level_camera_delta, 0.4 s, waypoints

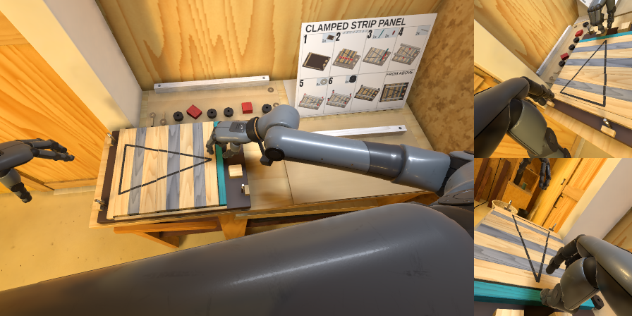R -52 590 320, -32 95 -3, -91 -29 29, 13, tips 17 26 123, 25 67 125, 6 44 75, -13 40 66. L -443 487 201, 0 100 1, -44 1 -90, 96, tips 17 13 122, 29 -106 123, 6 -107 125, -18 -107 121. Base. Head -12 63. Camera 678, 0 89 45, 100 0 0

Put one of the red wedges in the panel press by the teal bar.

R524504556500500500516t500489500i501510500m500500500r500501499 L500500500 B500500501 E499499
